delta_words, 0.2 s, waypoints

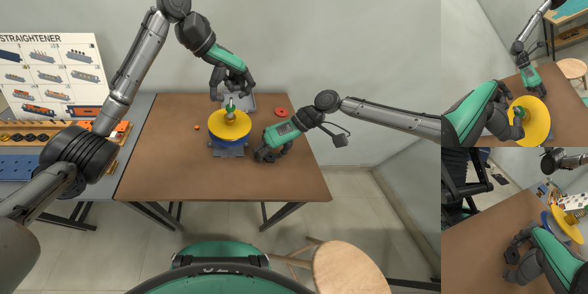R 169 434 283, 0 100 -1, -99 0 -17, 58, tips 15 11 124, 24 83 125, 6 84 125, -10 40 62, -22 40 56. L 29 254 344, 4 99 -17, -96 -1 -27, 23, tips 16 -20 107, 16 -74 107, 6 -43 74, -10 -41 66, -22 -39 59. Base. Head 0 45. Camera 1269, 0 80 60, 100 0 0

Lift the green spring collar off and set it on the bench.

R right 0 open 1t500500500i500500500m500500500r500500501l500500503 L right 0 close 1t500500500i500500500m500500499r500500500l500500501 B500500500 E500500
